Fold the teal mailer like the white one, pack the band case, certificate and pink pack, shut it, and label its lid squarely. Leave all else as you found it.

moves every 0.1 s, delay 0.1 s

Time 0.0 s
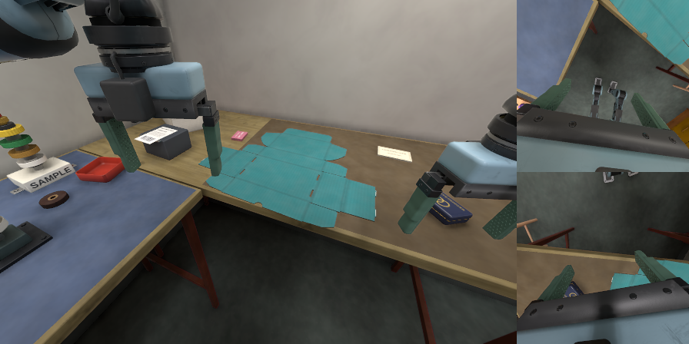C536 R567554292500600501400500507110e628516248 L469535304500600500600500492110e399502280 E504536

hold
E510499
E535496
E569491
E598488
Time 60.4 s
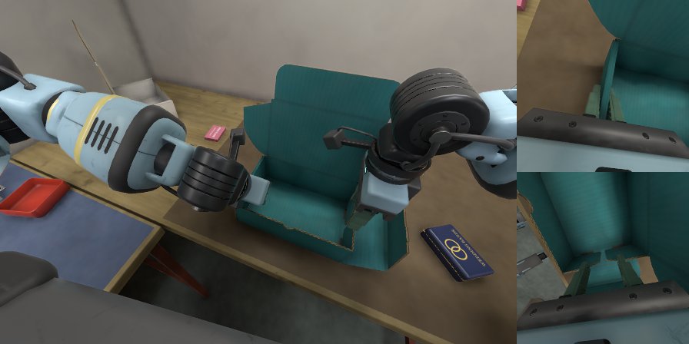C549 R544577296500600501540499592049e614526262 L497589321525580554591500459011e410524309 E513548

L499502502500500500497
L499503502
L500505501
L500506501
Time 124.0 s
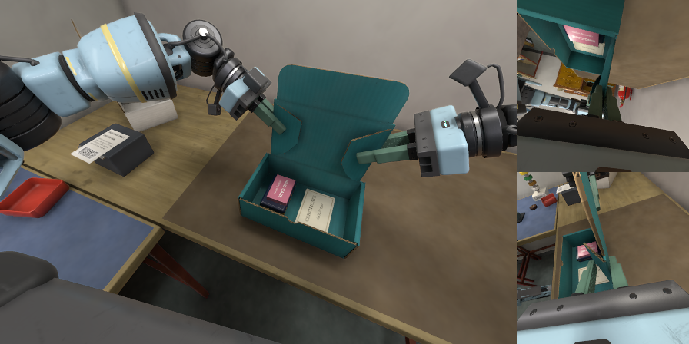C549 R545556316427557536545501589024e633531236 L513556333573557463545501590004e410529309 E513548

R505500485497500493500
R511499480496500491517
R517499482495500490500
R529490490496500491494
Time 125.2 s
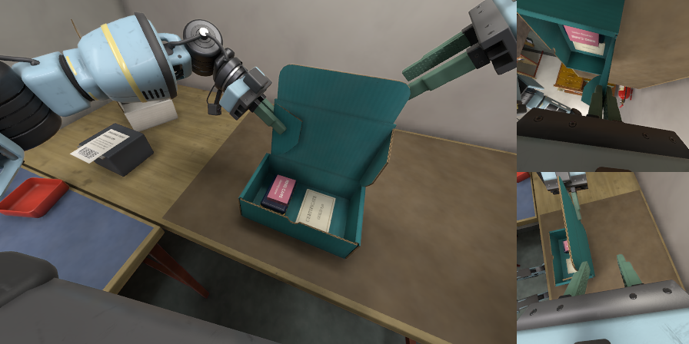C549 R552528329452580535544488589050e623510246 L513556333573557463545501589004e410529309 E513548

R431492527503501491500e445472538
R438493523503501493500
R452494518
R469496510
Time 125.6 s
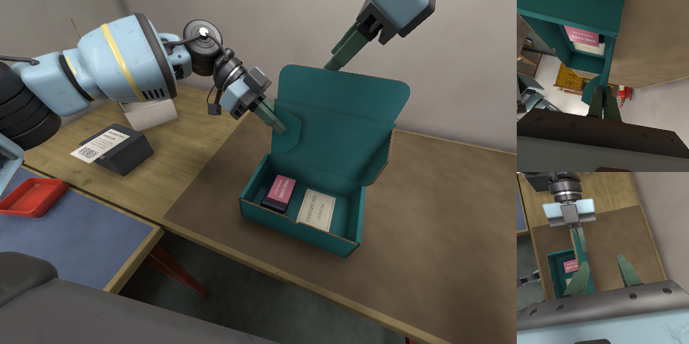C549 R525525339462584538543479588050e600499263 L513556333573557463544501590004e410529309 E513548

R485499499
R493500491500500501500
R494500488499500501500
R492502487497500502500
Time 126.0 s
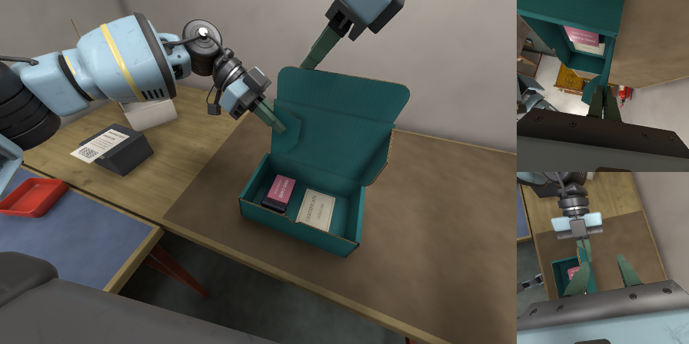C549 R519524338462584538544480588050e594498266 L513556333573557463545500589004e410529309 E513548

R490505484495500503500
R490509482493499504505
R490514483492499504500 L501500501499499501500
R491519485491500505504
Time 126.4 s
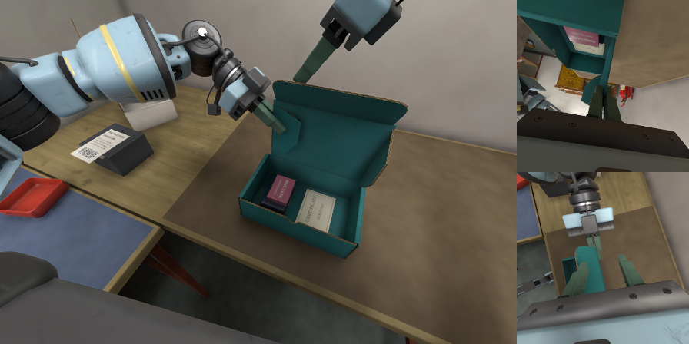C549 R516527332459585532544488589054e595498265 L513556333573557463546499589004e409529308 E513548

R492523488491500505500
R494525491493499504500e504510503
R496524495496500502500
R497521498498500501496
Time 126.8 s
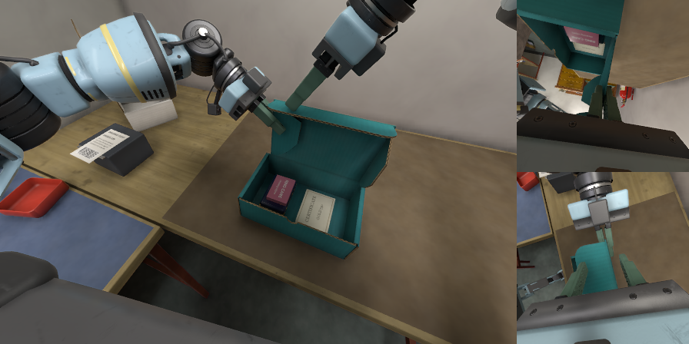C549 R514536328454586524544499590058e597503266 L513556333573557463546499589004e409529309 E513548

R498517499
R498513499
hold
hold
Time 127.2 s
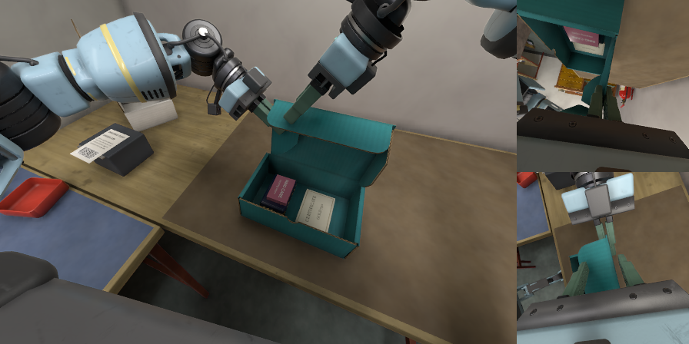C549 R514541327454586523544500590054e599505267 L513556333573557463546499589004e410529309 E513548

hold
hold
hold
L501500501499499500519
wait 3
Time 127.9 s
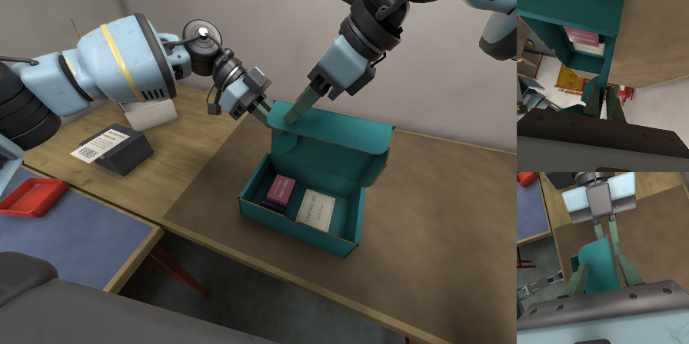C549 R513541327454586522544500590054e599505267 L513556333573557463545500589021e410529309 E513548

L496500498501498503522
L487500495503497507500
L479500497504497509518
L475500503505498510500
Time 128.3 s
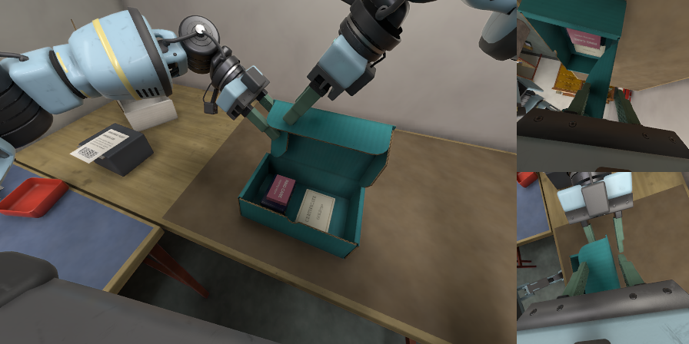C549 R513541327453586522544501590054e599505267 L511556332571561466543500590045e407526307 E513548

R500503502 L475503511503499509500
L475509518500500505500
R500504501500500499495 L480516523498500503500
R499504498500499499500 L488521526497500502500e511507506
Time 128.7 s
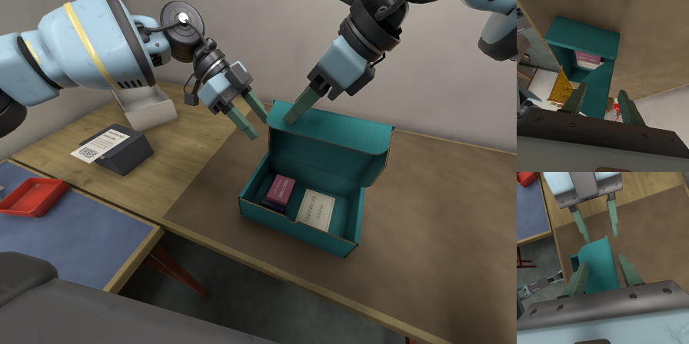C549 R513541327453586522544501590054e599505267 L500558336564571470541501591056e403524306 E513548

R499505496500499499500 L498524525497501502460
R499505495500498498500 L507526523497500502460
R499506494 L514528517497500502460
R498507493499499498500 L518528508497500502463
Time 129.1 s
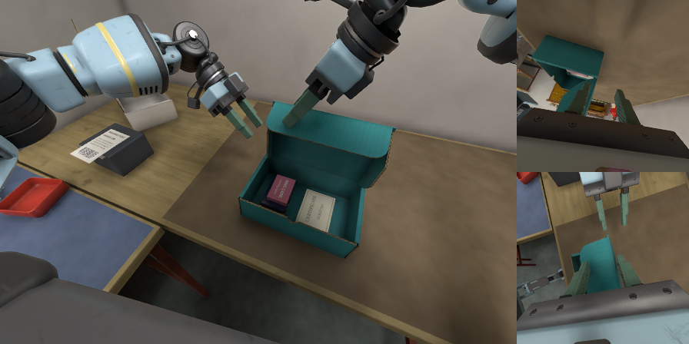C549 R513542325454586521542500591049e599505267 L498568347562571466542507591037e411528309 E513548

R498508492499500498500 L521527498497500502500
R498508492499500497500 L522524489498500502500
R497508491499500497500 L522521482498499502500
R496510490499500497500 L522516476497499502500
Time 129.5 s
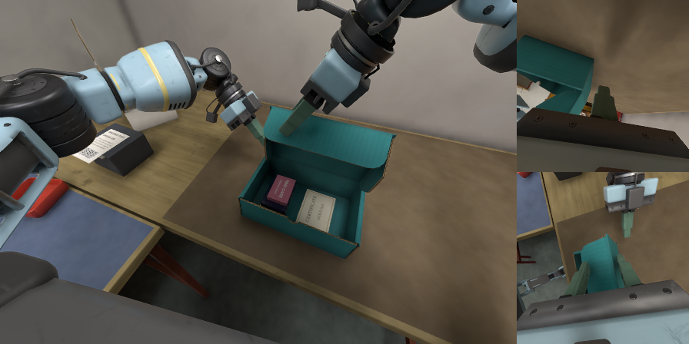C549 R511544322456588520542500591049e599505267 L507579347560571463542512590000e420534311 E513548

R496511490499500497500 L515510477
R496511491499500497500 L505504485499500500500
R495514489498500496500 L498501492
R493521485498499495500
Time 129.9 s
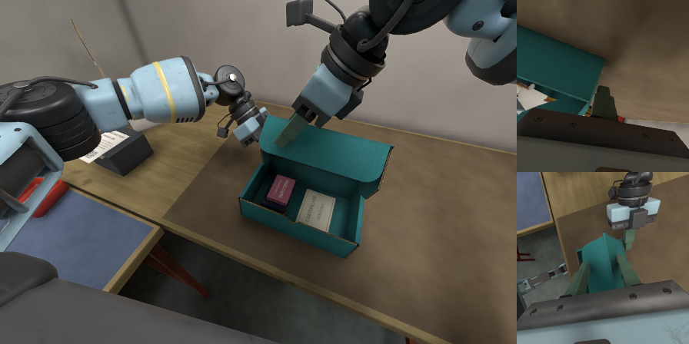C549 R509548318459589519542500591049e598504267 L513584338559571461541516590000e420536311 E513548

R493526485499500494509
R494531487500500493500
R495529489505500492500e490493502
R495523491513500491500e489484498
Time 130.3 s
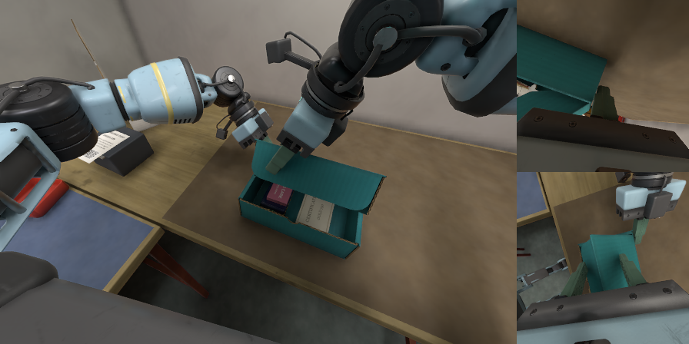C549 R506557311466593517542498591058e595504269 L512584337559571461541516590000e419536311 E513548

R496517493515500492500e489485498
R498512496512500494500e491492500
R499508499508500496500e495498502
R500504500
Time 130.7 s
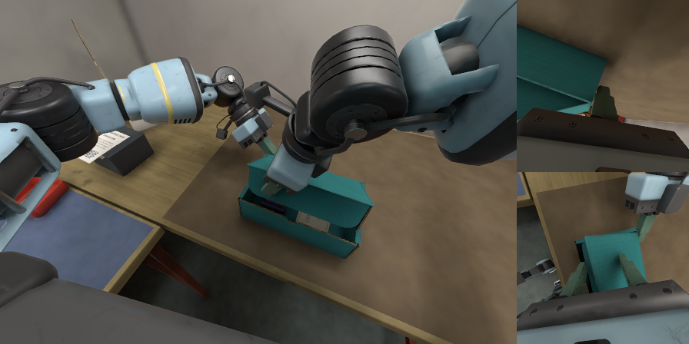C549 R505565307476591534541477589058e591498268 L512584337559571461541516590000e419536311 E513548

hold
hold
R500505500504500498500
R499509499509499496500
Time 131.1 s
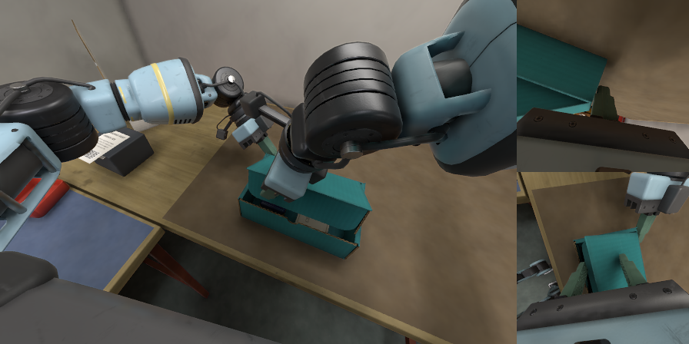C549 R504566307477590537540474588058e590499268 L512584337559571461541516590000e419536311 E513548

R499511498511499495500e491502505
R499511498509500495500e493509508
R499508498501501497500e495510507
R498505497492502499520e498507505
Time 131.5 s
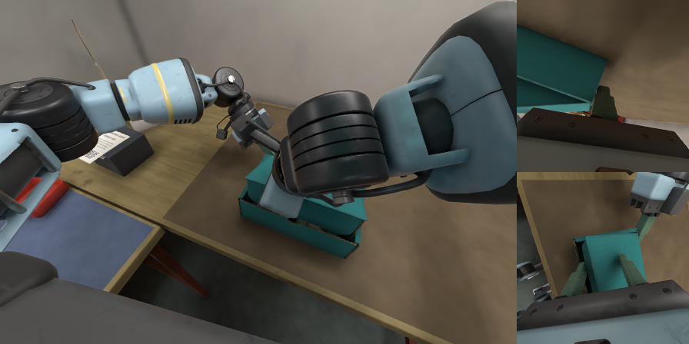C549 R504570306482586548537460584058e587499270 L512584337559571461541516590000e419536311 E513548

R497506494483502501500e497508505
R495507491479502501500
R496510490482502499500
R497512491487501498500 L500500501
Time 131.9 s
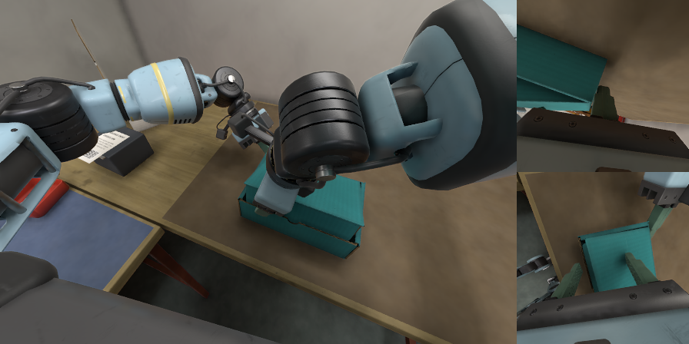C549 R503572303484594532540476589078e585502272 L512584337559571461541516590000e419536311 E513548

R498513494492501497500 L502500506
R499511497494501497500 L503498512
R500510499 L493491517503499502500e505489501
R500508500 L482483518506500505500
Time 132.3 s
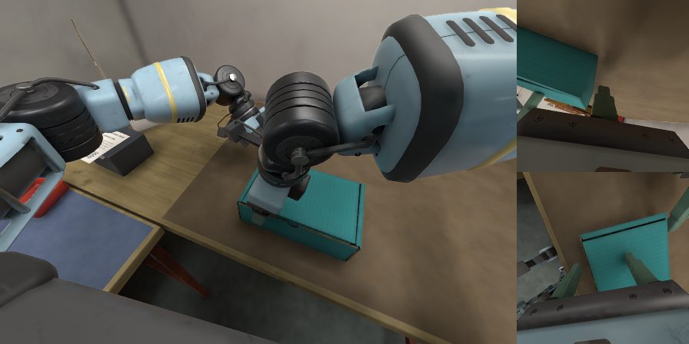C549 R502576301489598519541487590078e582506275 L513584340559571461541516590000e422536312 E513548

R500505500 L477477516507500506500
R500502500 L476476513506500506500
R500492500 L477474508506501506500
R503478499499500501460 L478472502507501506500
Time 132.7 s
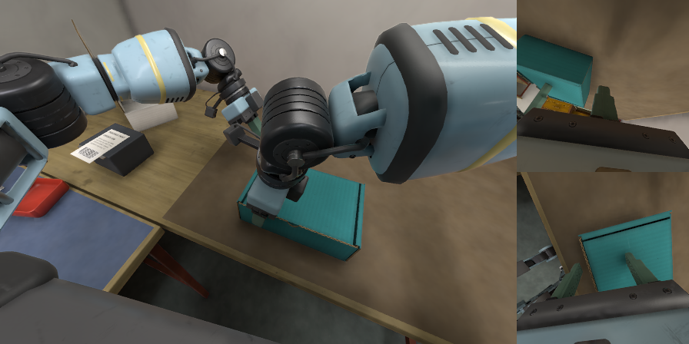C549 R502578301490598519541487590078e581506276 L504575347553579468540511591000e419527311 E513548

R516462497499500504460 L480471494507501506500
R532456494498500507460e543488475 L481471487506501506527
R551468493498499508460 L485478479506501506500
R565483492498499508460 L487484474506500505500e477479487
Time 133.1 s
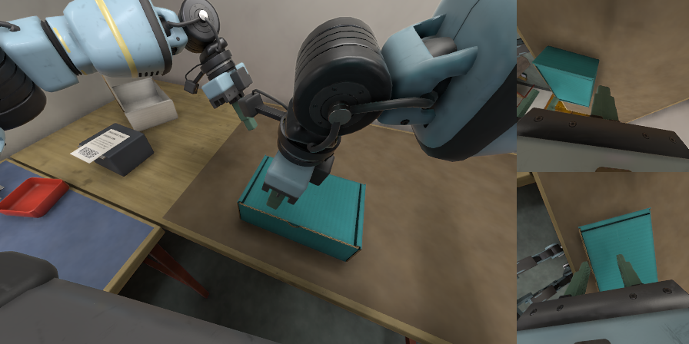C549 R509564300484597517541491591042e592502269 L495562345545586475540505591005e412518307 E513548

R570492490498500508472 L491490475505500504500
R567493490498500507500 L495494481503501503500
R554495492498499506500 L497498490501501502500
R538496495499499504500e526513468
